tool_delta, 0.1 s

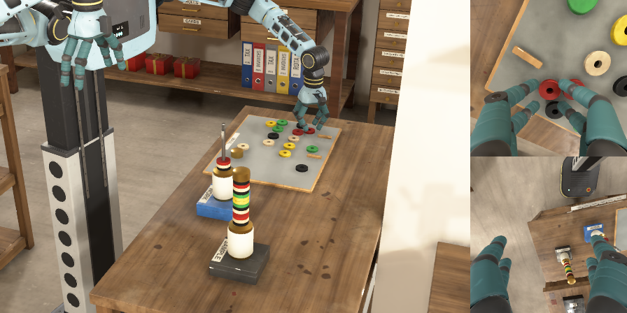R -287 500 1305, 0 100 0, 52 0 86, 112, tips 19 -66 131, 19 66 131, -19 66 131, -19 -66 131. L 246 915 1937, 0 100 0, -97 0 -25, 26, tips 19 21 131, 19 -21 131, -19 -21 131, -19 21 132. Base. Camera 953, 0 47 88, 100 -1 0

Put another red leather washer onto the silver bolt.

Rt500500500i500500500m500500500r500500500 L500500504t499501500i500499500m500500500r500501500 B500500500
